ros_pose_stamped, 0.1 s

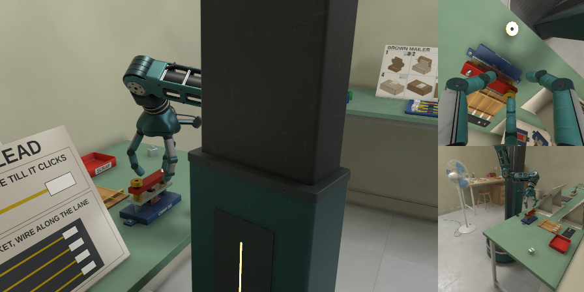R -28 365 126, -6 3 -100, -94 -32 5, 60, tips 0 -38 152, 33 19 152, -33 19 153. Base. Camera -626 -338 514, 72 61 -34, 65 -76 1
pose: {position: {x: -0.0278, y: 0.3646, z: 0.1258}, orientation: {x: 0.813, y: -0.581, z: -0.033, w: 0.008}}
gripper: {position: 0.0596}
thumb: {thumb_x: 0.0000, thumb_y: -0.0382, thumb_z: 0.1524}
index: {index_x: 0.0330, index_y: 0.0191, index_z: 0.1523}
middle: {middle_x: -0.0329, middle_y: 0.0190, middle_z: 0.1526}
base: {forward: 0.0000, left: 0.0000, turn_left: 0.000}

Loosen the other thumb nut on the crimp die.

pose: {position: {x: -0.0462, y: 0.3819, z: 0.1266}, orientation: {x: 0.721, y: -0.692, z: -0.024, w: 0.008}}
gripper: {position: 0.0598}
thumb: {thumb_x: 0.0000, thumb_y: -0.0385, thumb_z: 0.1520}
index: {index_x: 0.0330, index_y: 0.0193, index_z: 0.1522}
middle: {middle_x: -0.0326, middle_y: 0.0188, middle_z: 0.1528}
